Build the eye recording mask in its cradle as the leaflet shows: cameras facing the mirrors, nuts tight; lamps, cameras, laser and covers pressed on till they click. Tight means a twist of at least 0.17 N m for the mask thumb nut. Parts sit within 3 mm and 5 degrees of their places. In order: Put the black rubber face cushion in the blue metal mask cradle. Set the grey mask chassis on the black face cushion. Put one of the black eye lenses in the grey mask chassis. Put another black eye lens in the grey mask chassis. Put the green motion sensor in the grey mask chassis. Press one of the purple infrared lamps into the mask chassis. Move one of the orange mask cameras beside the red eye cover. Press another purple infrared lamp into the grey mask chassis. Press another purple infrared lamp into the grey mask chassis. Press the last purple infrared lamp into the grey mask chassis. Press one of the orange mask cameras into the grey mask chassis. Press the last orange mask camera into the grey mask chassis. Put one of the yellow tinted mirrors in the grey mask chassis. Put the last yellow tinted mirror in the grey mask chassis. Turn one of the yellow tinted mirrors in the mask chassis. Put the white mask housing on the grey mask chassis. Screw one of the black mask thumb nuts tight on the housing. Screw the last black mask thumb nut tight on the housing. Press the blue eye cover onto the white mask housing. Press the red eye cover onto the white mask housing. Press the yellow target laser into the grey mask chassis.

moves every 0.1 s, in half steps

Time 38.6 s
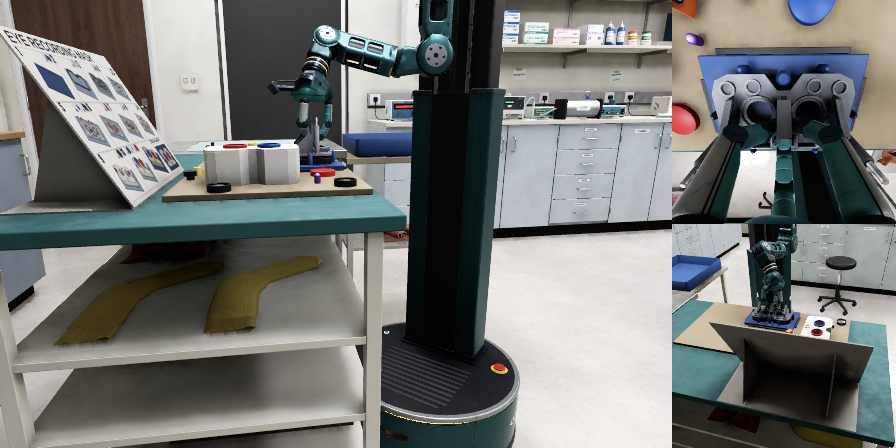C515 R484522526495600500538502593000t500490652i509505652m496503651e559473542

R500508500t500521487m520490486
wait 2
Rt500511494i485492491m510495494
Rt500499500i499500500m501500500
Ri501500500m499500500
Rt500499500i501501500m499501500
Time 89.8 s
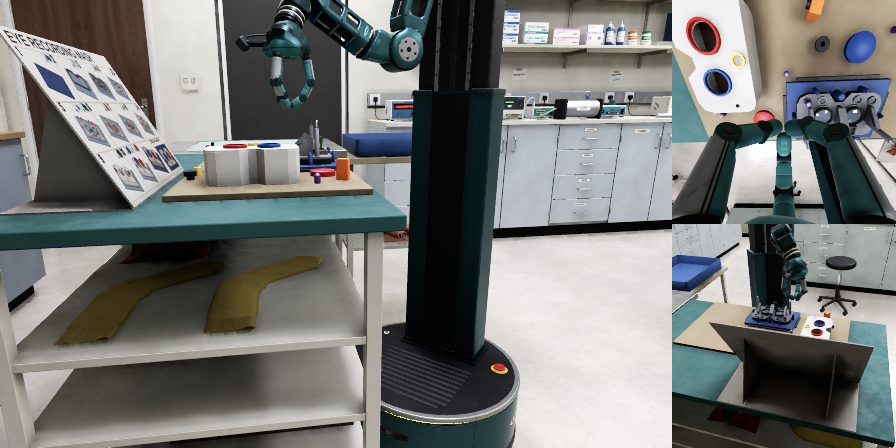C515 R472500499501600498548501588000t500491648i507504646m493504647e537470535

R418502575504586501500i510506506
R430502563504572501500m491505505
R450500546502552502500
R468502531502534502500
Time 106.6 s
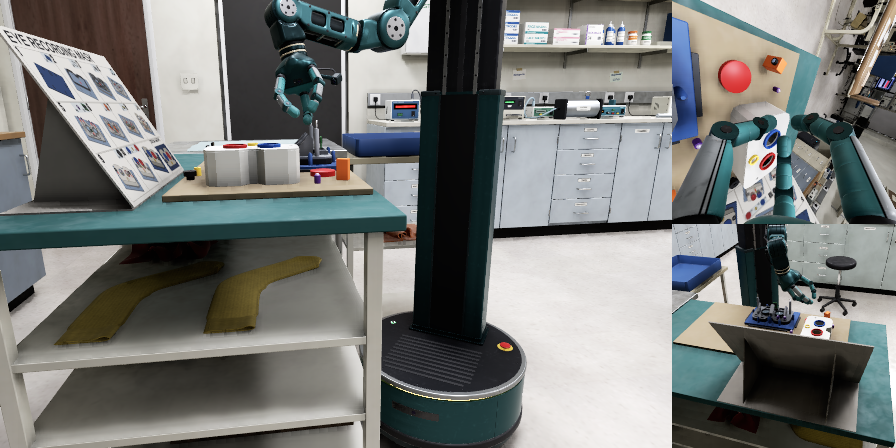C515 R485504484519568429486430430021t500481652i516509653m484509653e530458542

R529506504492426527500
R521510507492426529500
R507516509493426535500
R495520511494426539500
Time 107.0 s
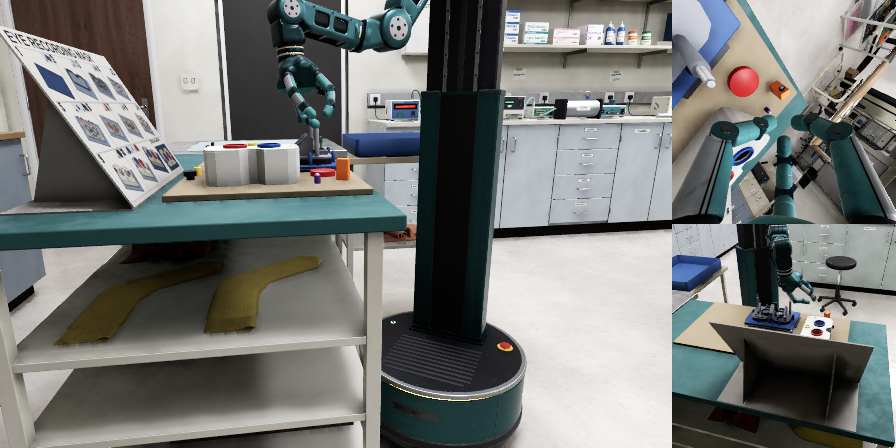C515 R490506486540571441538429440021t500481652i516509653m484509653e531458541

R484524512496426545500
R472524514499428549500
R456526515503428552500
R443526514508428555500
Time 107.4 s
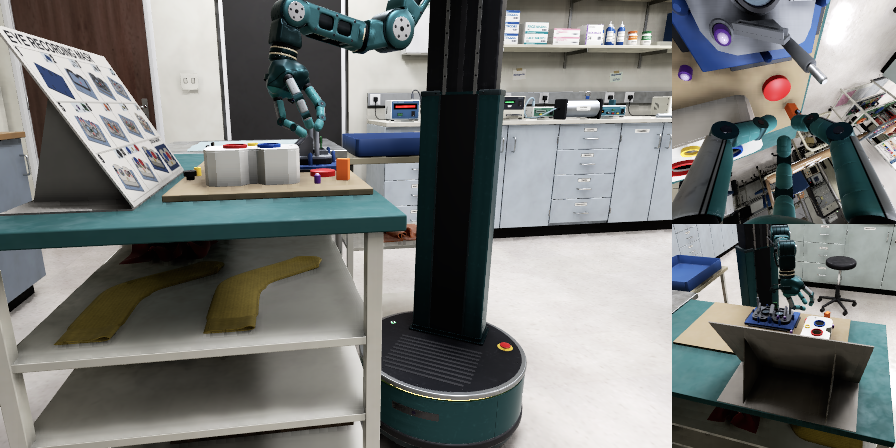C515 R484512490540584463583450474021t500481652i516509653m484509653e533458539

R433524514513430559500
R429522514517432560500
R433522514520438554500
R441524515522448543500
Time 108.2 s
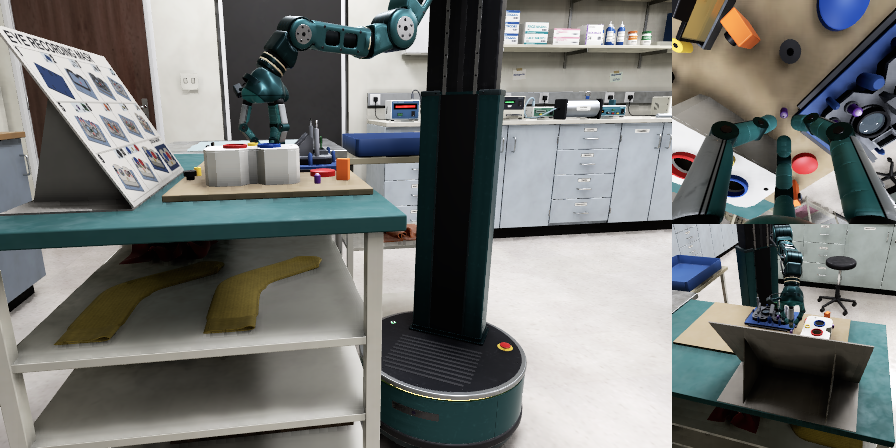C515 R462522496500600500594500535021t500481652i516509653m484509653e534458538

hold
hold
hold
R502522500
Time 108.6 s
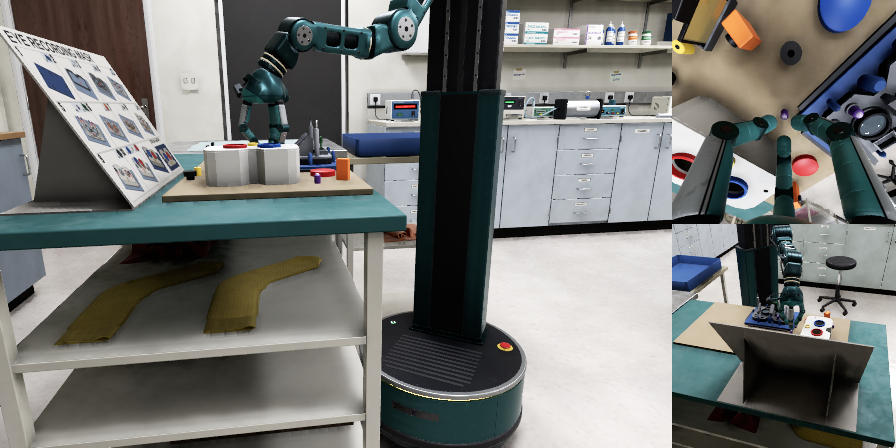C515 R462522496500600500594500534021t500481652i516509653m484509653e534458538

R502542502
R500546502
R500532500
R500516500
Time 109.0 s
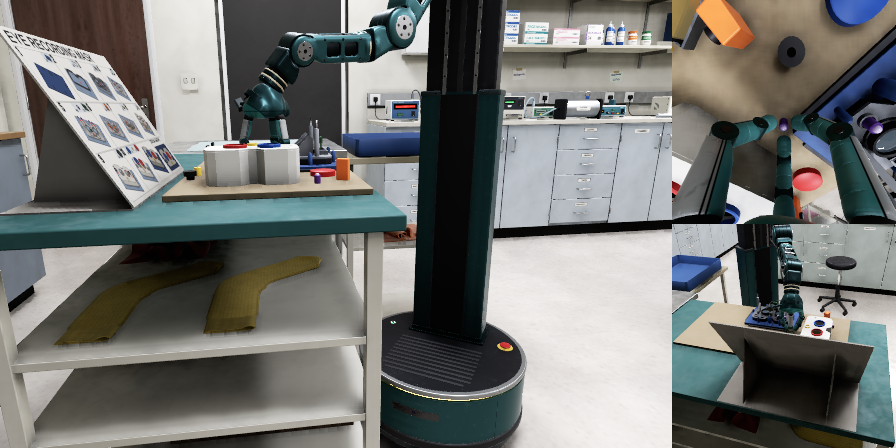C515 R463530496500600500594500534021t500481652i516509653m484509653e533458537

R500506500500500500500
R500500500
Rt500503500i497499500m503498500
Rt500505500i496497500m505497500
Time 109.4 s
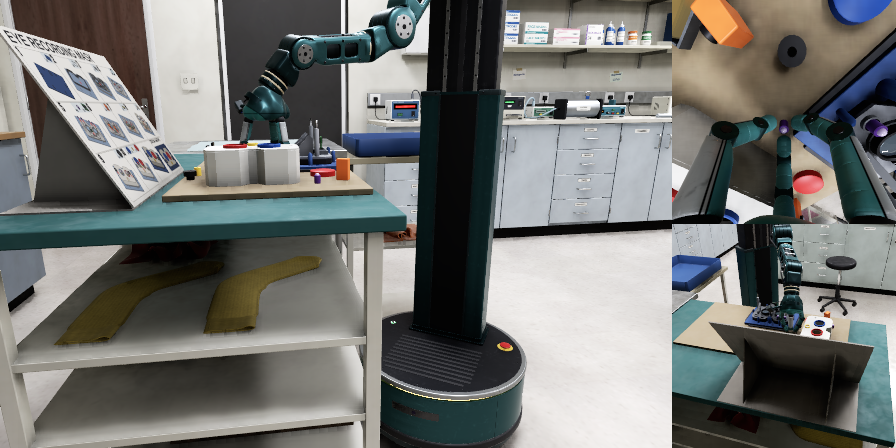C515 R463531496500600500594500534020t500481652i516509653m484509653e533457537

hold
Rt500505500i495497500m505497500
Rt500505500i496497500m504498500
Rt500503499i496497498m505497498
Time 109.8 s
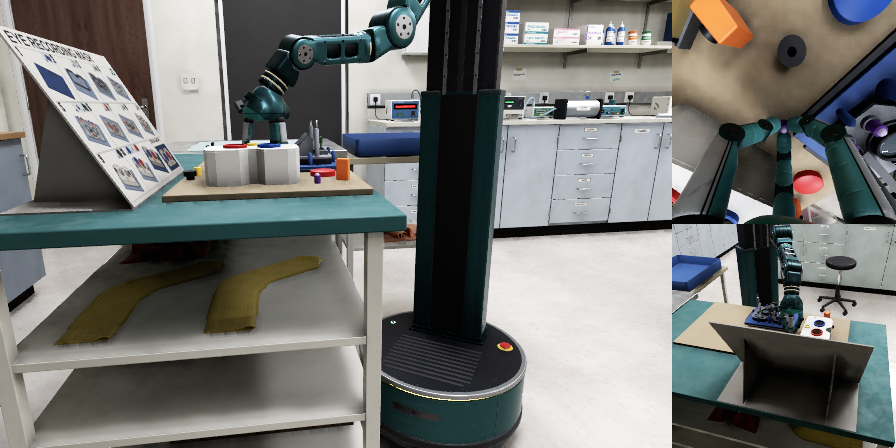C515 R463531496500600500594500534010t500487653i511507653m489507653e533457537

Rt500508496i489494493m512493493
Rt500513492i483490488m518490487
Rm518490487
Ri483490489
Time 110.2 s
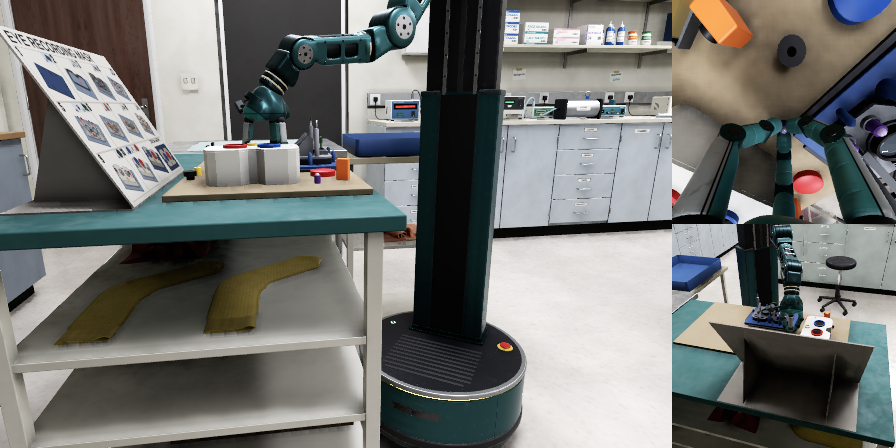C515 R463531496500600500594500534006t500488652i510506652m490506652e533457537

Rt500513493
hold
hold
R501484506500504500500
R503464518500508498500
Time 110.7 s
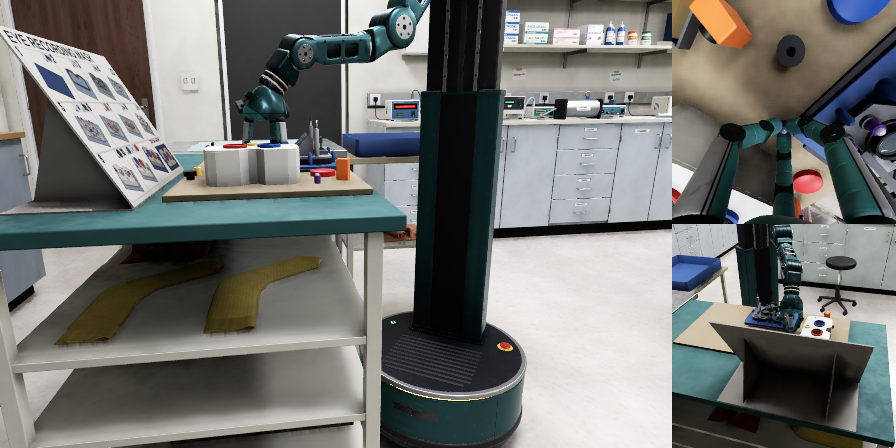C515 R463530496500600500594500533006t500488652i510506652m490506652e534458537

R505448538500518498500
R508442557502528498500
R512444581501538496500
R514452599501544494500
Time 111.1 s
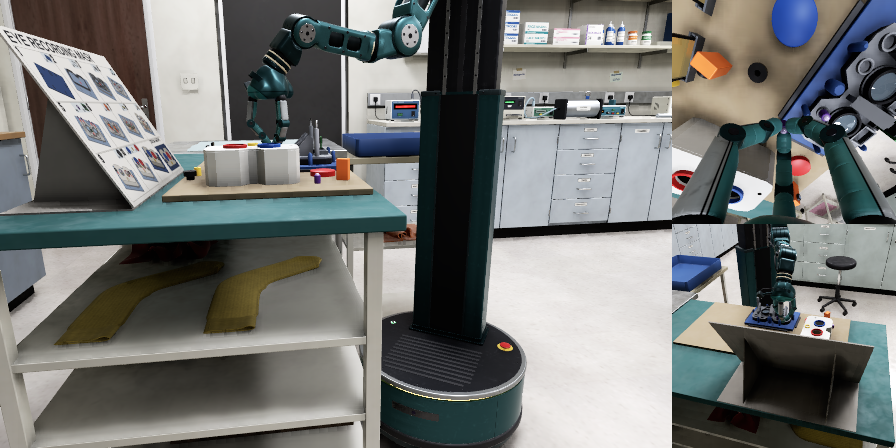C515 R464519508501600500599499515006t500488652i510506652m490506652e538462543

R516470611503544493500
R516488613503544495500
R515504607503540495500
R514512595503536495500
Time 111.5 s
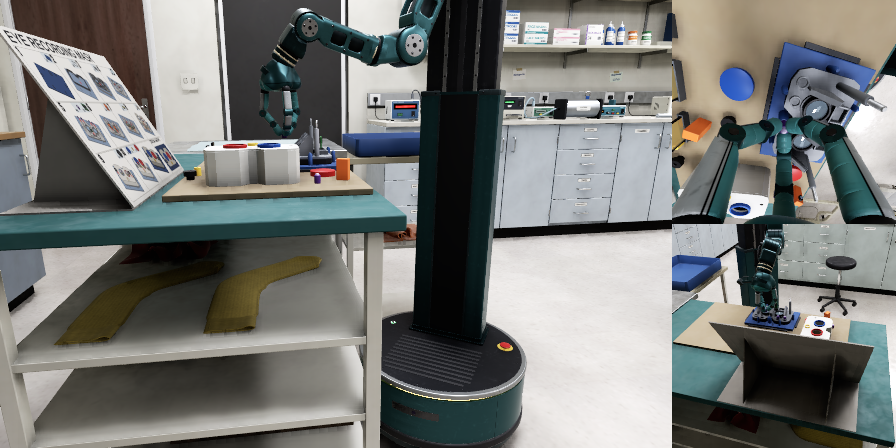C515 R468515530504600499599496485006t500488652i510506652m490506652e544466552

R510518569503528495500
R506520544504520497500
R503514522
hold
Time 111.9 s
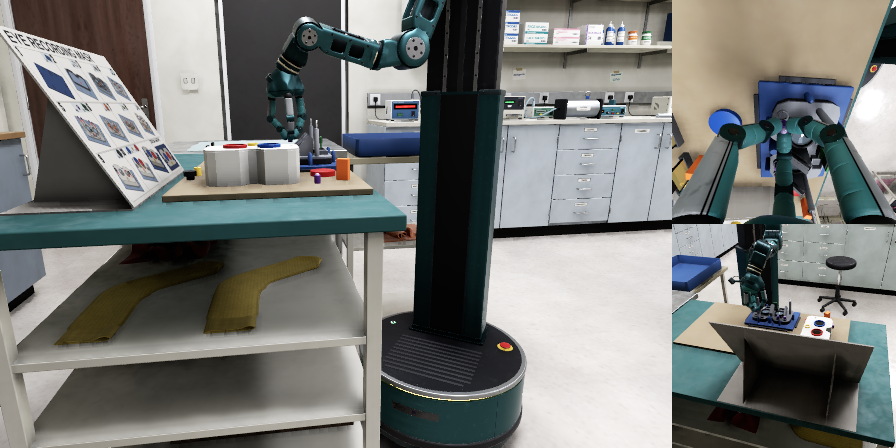C515 R470518541506600500595494470006t500488652i510506652m490506652e546467555

hold
hold
R500512500
R500522500502500500500
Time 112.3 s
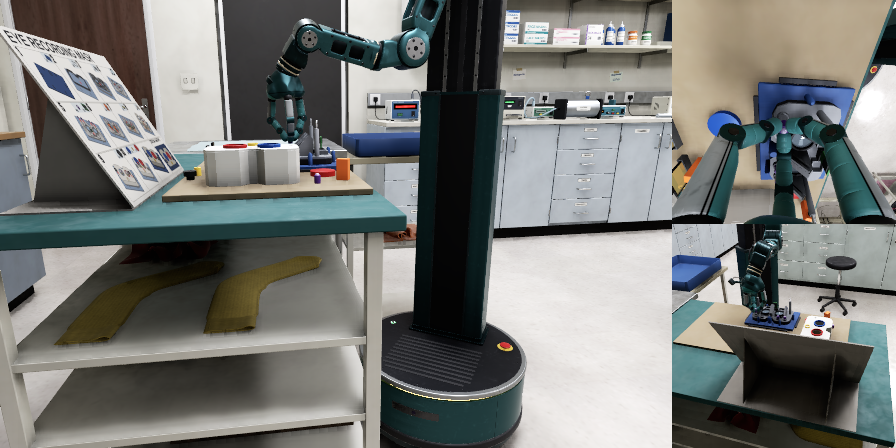C515 R470520541507600501595494470006t500488652i510506652m490506652e546467555

R500526500
R500522500
R500514500
hold
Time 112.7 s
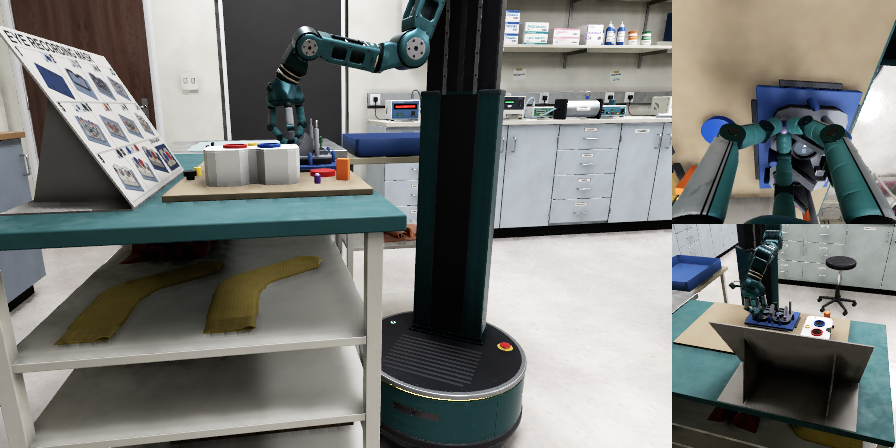C515 R470524541507600501595494470006t500488652i510506652m490506652e546467555

hold
R500508500
R500514500
R500520500
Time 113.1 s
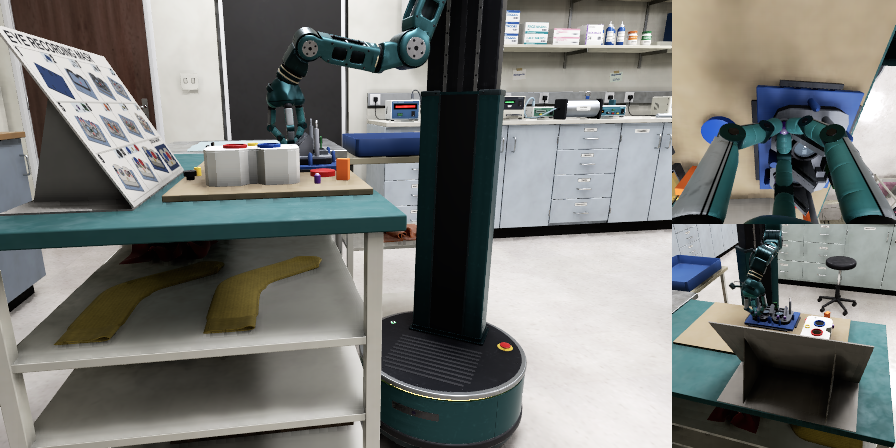C515 R470524541506600501595495470006t500489651i510506651m490506651e546467555

R500524500
hold
hold
R502514500
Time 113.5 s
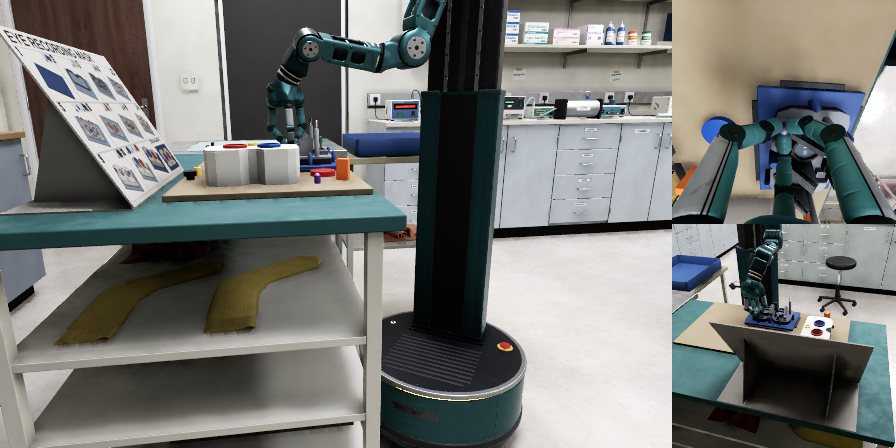C515 R469524541506600501595495470006t500489651i510506651m490506651e545467555

R502506500500500498500
R502500500
R502498500
hold
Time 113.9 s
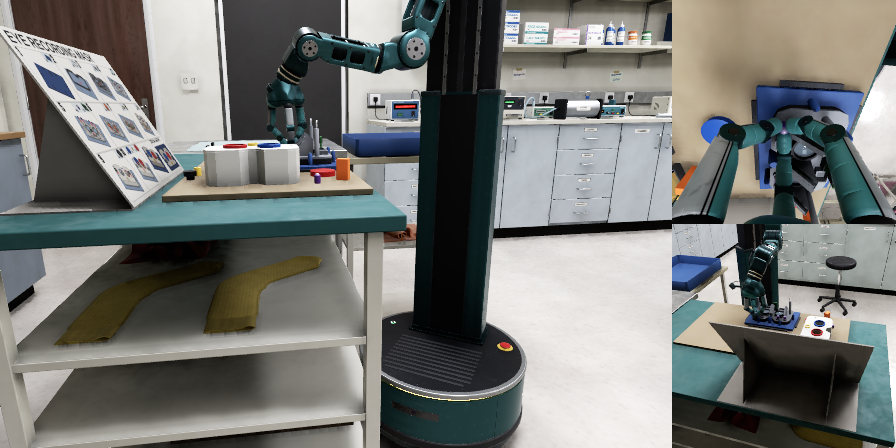C515 R470524541506600501595494470006t500489651i510506651m490506651e546467555

R500498500
hold
hold
Rt500509495i487493492m514492492
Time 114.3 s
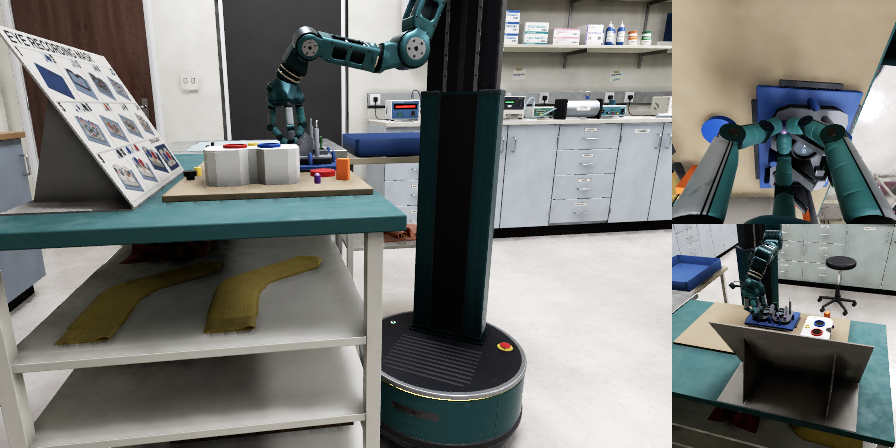C515 R470524541506600501595494470006t500489651i510506651m490506651e546467555

Rt500503499i495497498m505497498
Rt500499500i501500500m499500500
Rt500499500i501501500
Rt500498500i502501500m499501500
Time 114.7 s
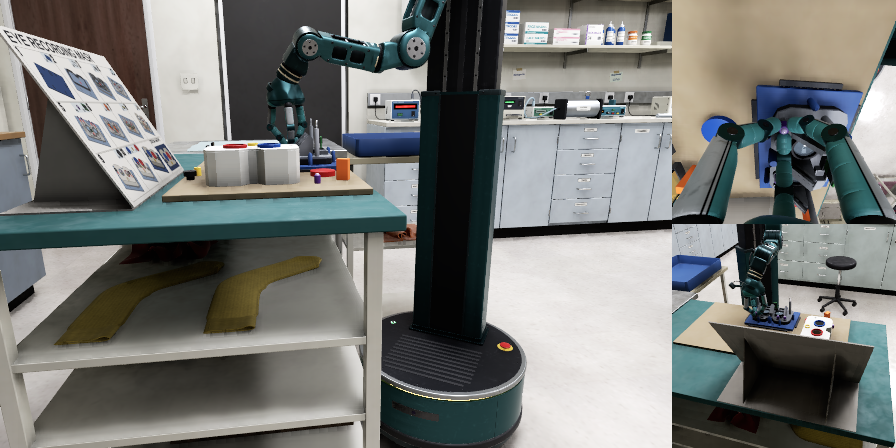C515 R470524541506600501595494470010t500487652i512507652m488507652e546467555

R500502500
Rm499501500
hold
R500498500
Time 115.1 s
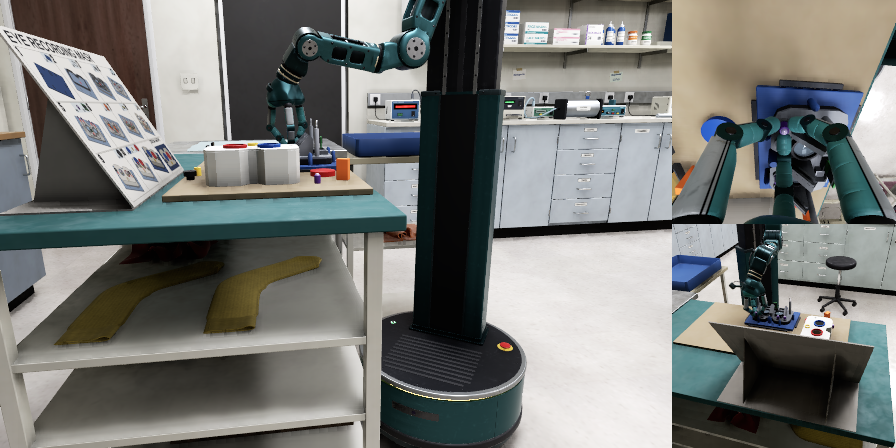C515 R470524541506600501595494470012t500486652i512507652m487507652e546467555

R500486500t500499500i501501500
R500476500t500502501i498499501m501499501
R500482500t500504501i497498501m503498501
Ri496498500
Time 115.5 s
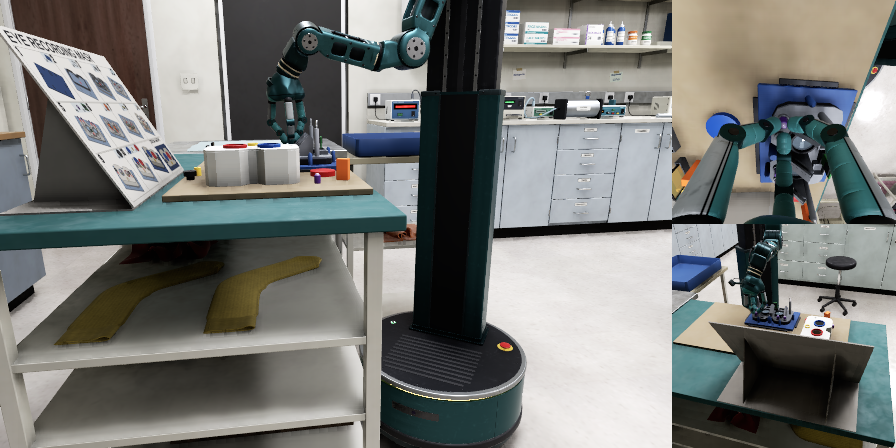C515 R470521541506600501595494470009t500488653i511506653m489507653e546467555

Rt500506500i495497500m505497500
Rt500506500i495497500m505497500
Rt500506500i495497500m505497500
Rt500504498i495497497m505497497
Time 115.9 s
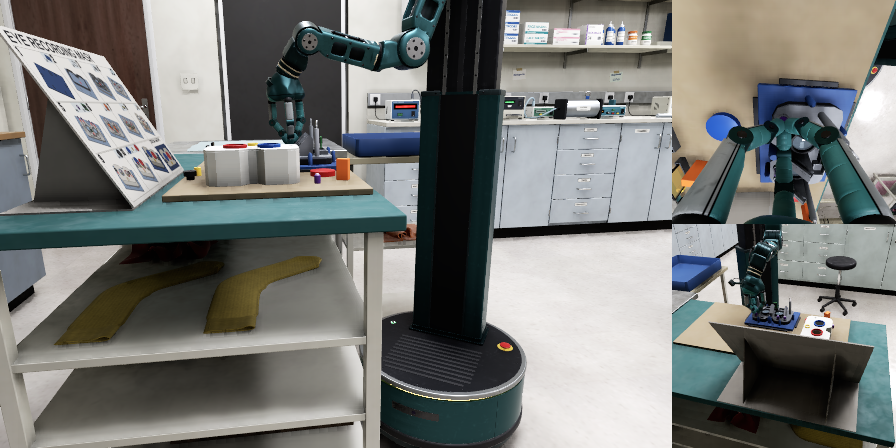C515 R470521541506600501595494470000t500492654i508504654m492504654e546467555

R502508500499500504500t500506497i493496496m507496496
R502516500499500506500t500508495i491495494m509495494
R504520499499500508500t500508496i491495495
R504524499499500508500t500507497m509495496
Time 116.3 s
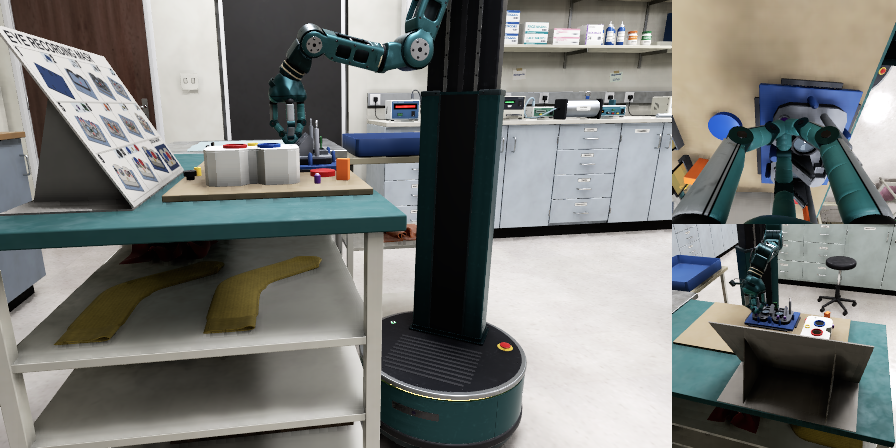C515 R470522541501600500595499470000t500495652i507504653m493504652e548468555

R504524499
R502522500
R502514500
R502506500
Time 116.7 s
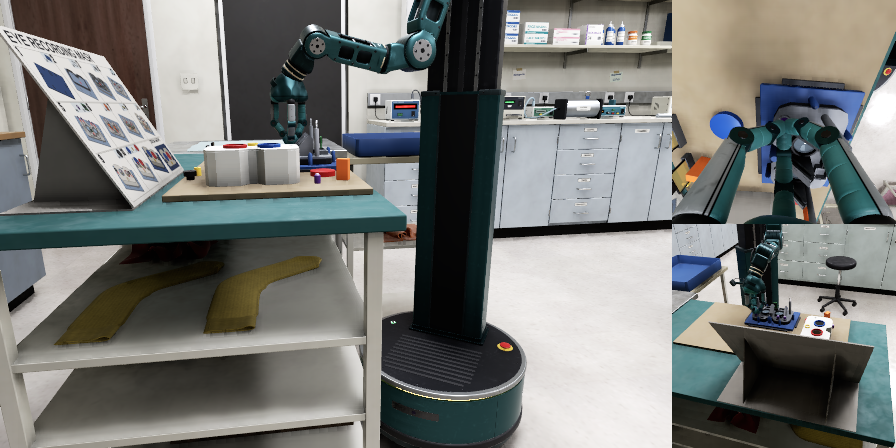C515 R470522541499600500595501470000t500495652i507504653m493504653e549468556

R502500500
R502496500
R502496500
hold
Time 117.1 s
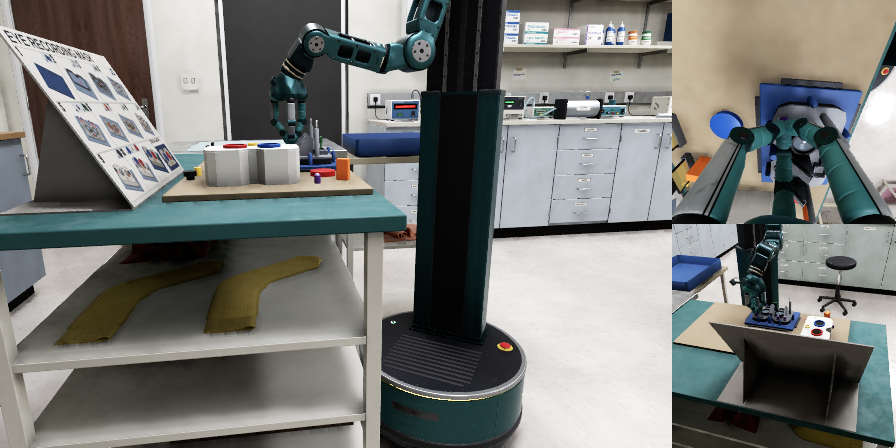C515 R470521541500600500595500470000t500495653i506503652m494503653e549469556

hold
Rt500507496i491495495m509495494
Rm510494494
Rt500504497i494496496m506496495
Rt500498499i500500498m500500498
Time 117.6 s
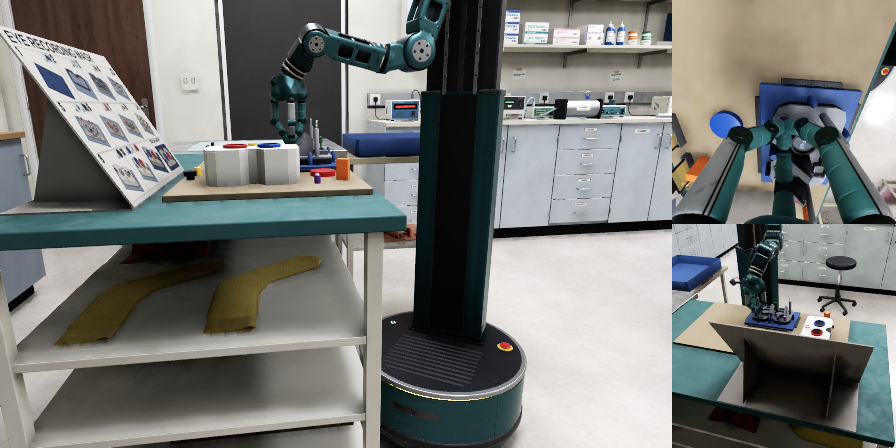C515 R470521541500600500595500470000t500493653i507504653m493504653e549469556

Rt500493499i505503499m495503499
Rt500493500i506503500m495503500
hold
hold
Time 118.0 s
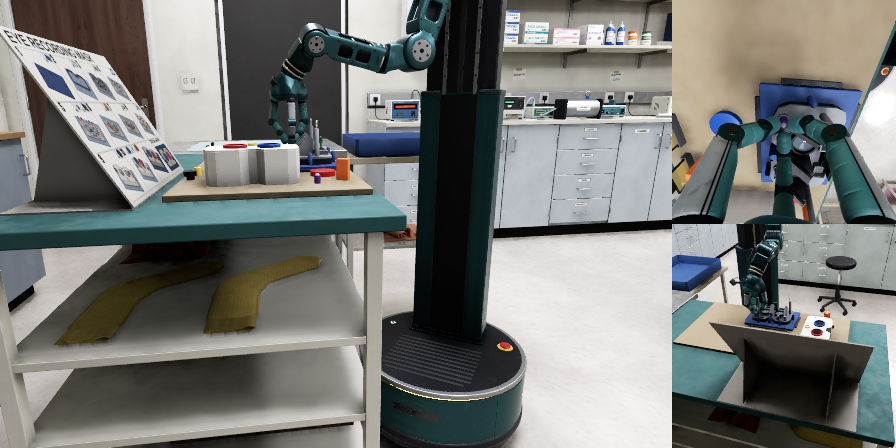C515 R470521541500600500595500470012t500486653i512507653m488507653e549469556

hold
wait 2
R500470500500494500500
R501442496500488500500t500498500i502501500m498501500
R505432477500482500500t500496500i504502500m496502500
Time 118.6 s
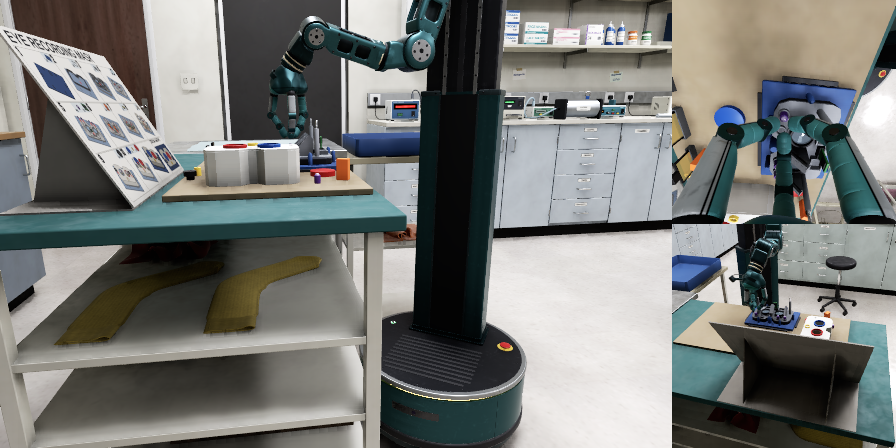C515 R470515541500600500597500474012t500485653i513507653m488507653e549468556

R513442452500476500500t500496500
R522464414500472500500
R531486382500470498500
R535498368500470498500
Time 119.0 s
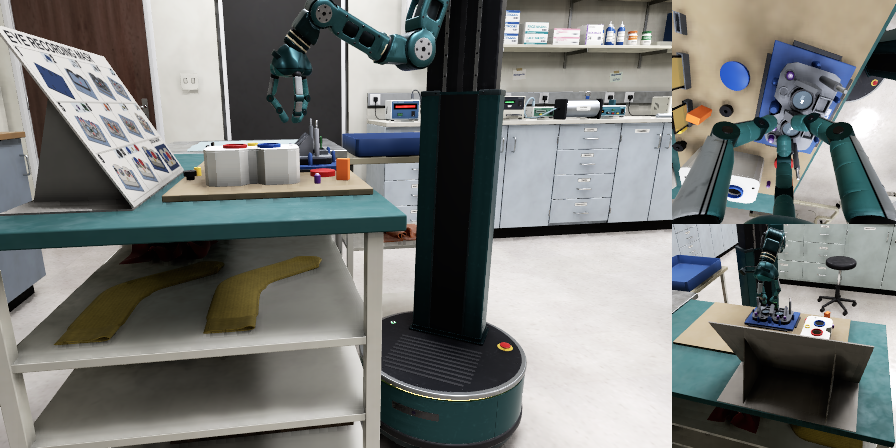C515 R474507524500600500600500493020t500482653i516509653m484509653e549468551

R535500364498470500500
R535500364498470500500
R535500366500470500500
R535500368500470500500
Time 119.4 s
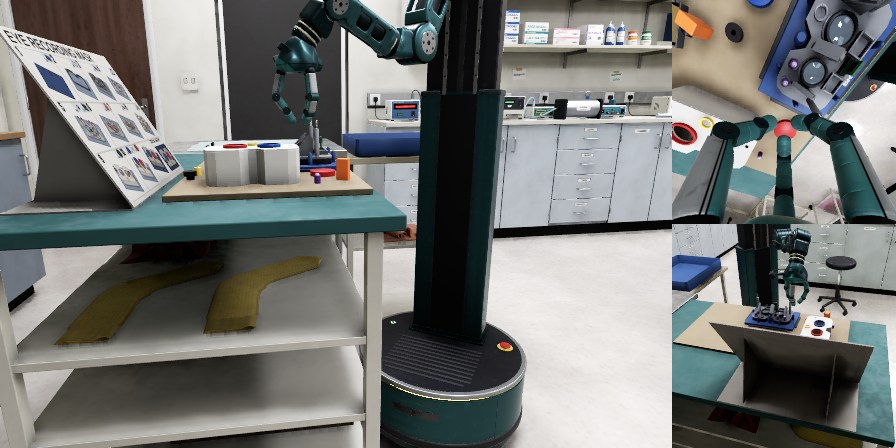C515 R481507496500600501599500515021t500481653i516509653m484509653e547465540

R535500366498468498500
R535502366498468498500
R532510372498468500500
R526538401498470500500
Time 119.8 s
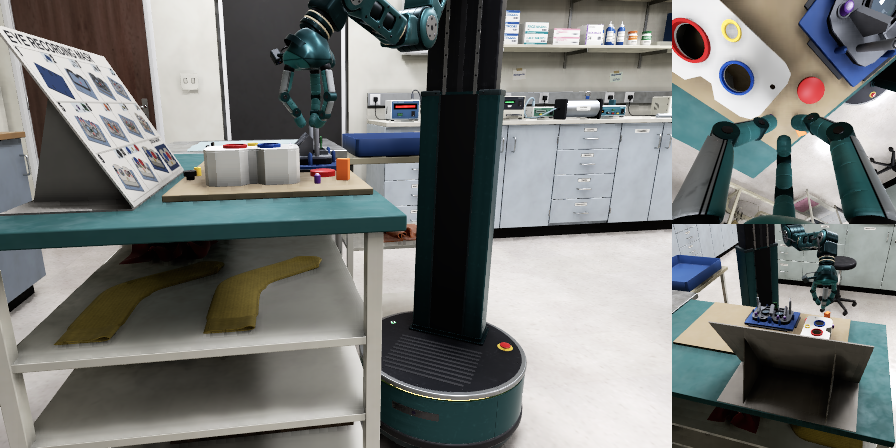C515 R488508468500600501593500537021t500481653i516509653m484509653e545458526

R517564435498470500500
R508570469498476500500
R501560492496484501500
R498536502
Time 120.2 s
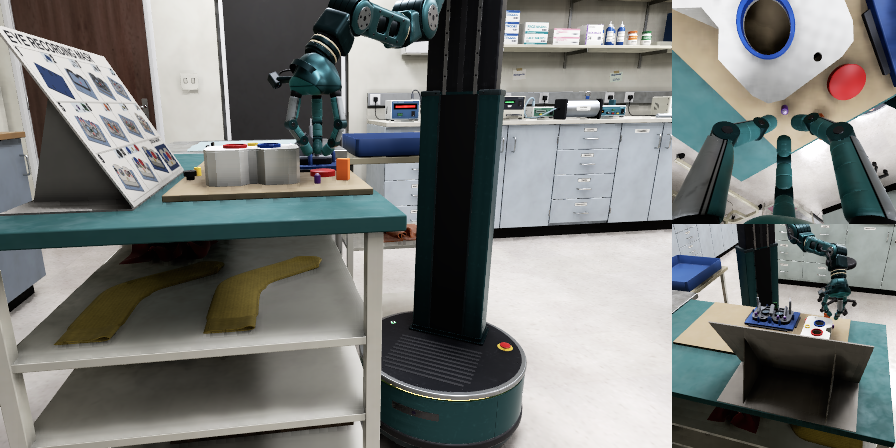C515 R491521459500600501585500552021t500481653i516509653m484509653e544455521

R499514504498498500500
hold
hold
R500524502
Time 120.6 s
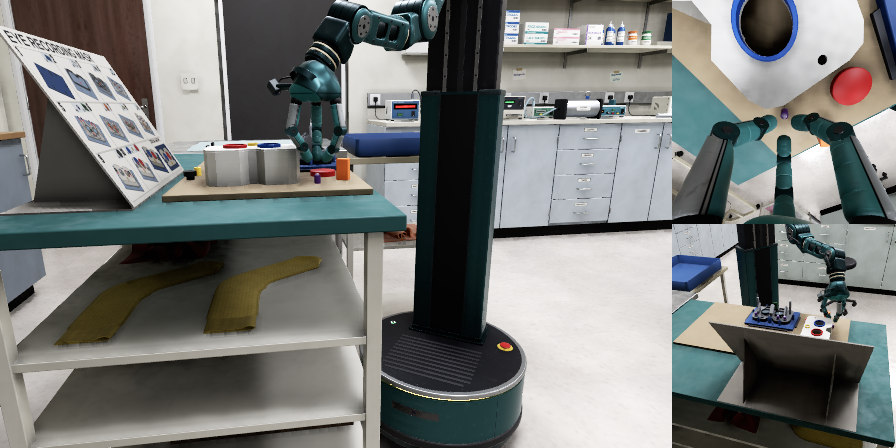C515 R491522459500600500585500553021t500481653i516509653m484509653e544455522

R500544502
R498546502502500500500
R498532498
R500516498
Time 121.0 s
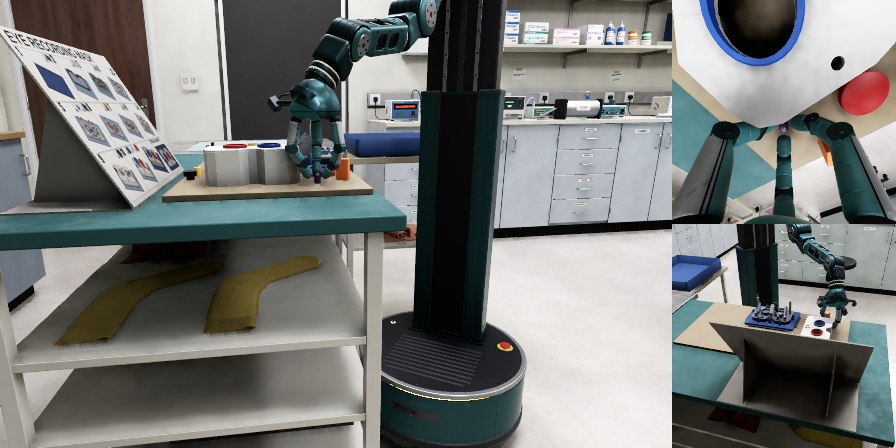C515 R490531460500600501585499553021t500481653i516509653m484509653e542453520

hold
R500500500
R500500502t500503500i497498500m503498500
Rt500506500i495497500m505497500
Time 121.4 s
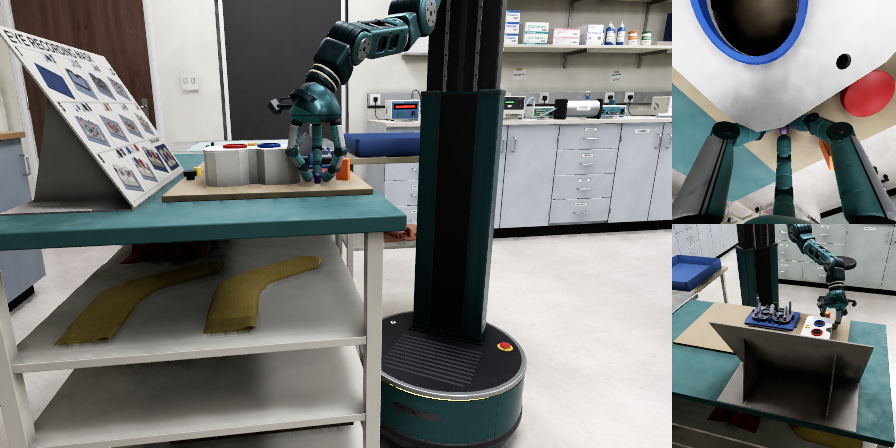C515 R491531459500600501585500553020t500482653i516509653m484509653e542453519

hold
Rt500506500i495497500m505497500
Rt500502499i497498499m504498498
Rt500507496i491495494m510494494
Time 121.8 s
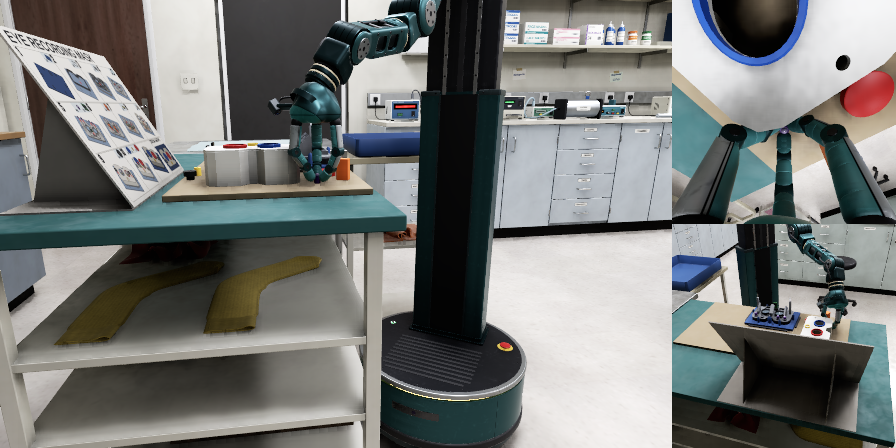C515 R490531459500600501585500553009t500487653i512507653m489506653e542453520

Rt500512493i484491490m516491489
Rt500514492i482490488m518490488
hold
hold
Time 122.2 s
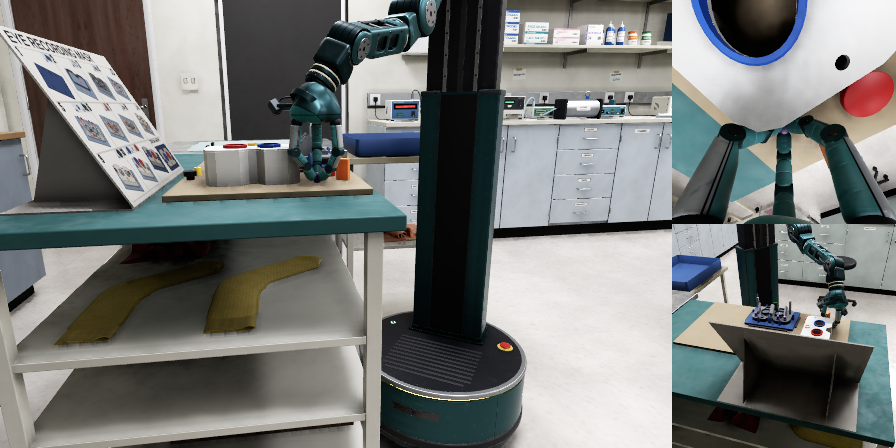C515 R491531460500600501585500553006t500489652i510506652m490506652e542453520

R500476500
R500448500
R500416500
R500392502
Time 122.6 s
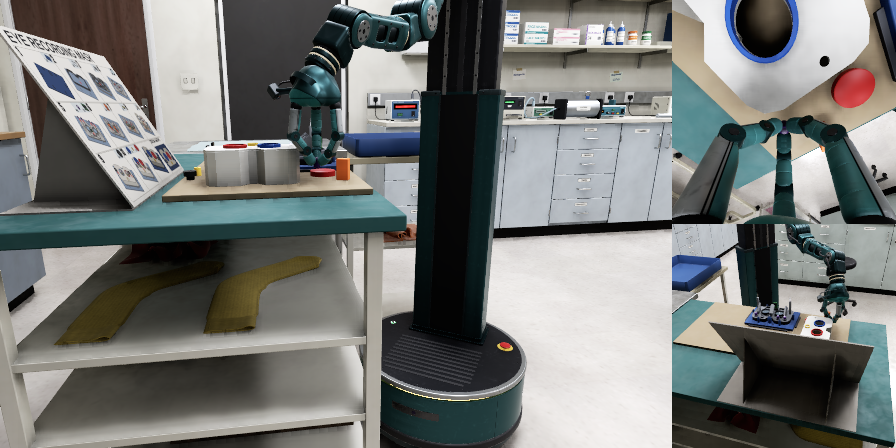C515 R490522459500600501585500553006t500489652i510506652m490506652e544455522

R500376500
R500378502
R497396508500508498500
R493422521502518498500
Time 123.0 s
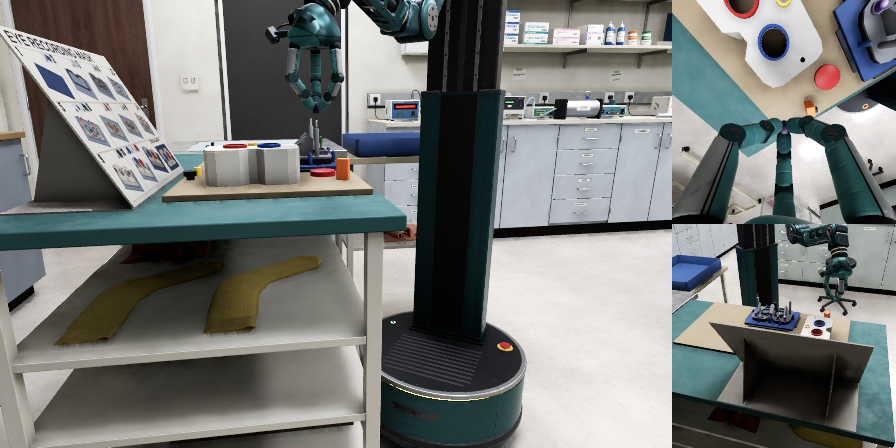C515 R490497460500600500586501552006t500489652i510506652m490506652e543455522

R486456544502538498500
R481478565502558498500
R478494582502572498500
R473498591502578498500
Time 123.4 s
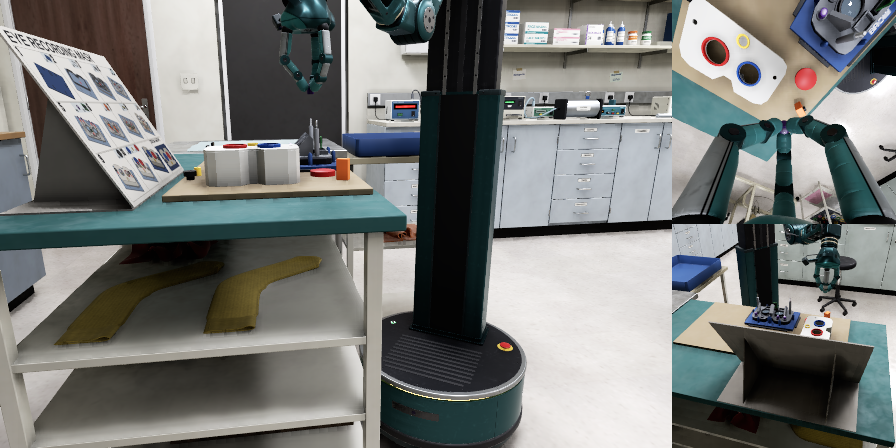C515 R487491473501600500599499517006t500489652i510506652m490506652e542456524

R473502593504580497500
R473502593504580497500
R473502593504580497500
R474500589504576497500
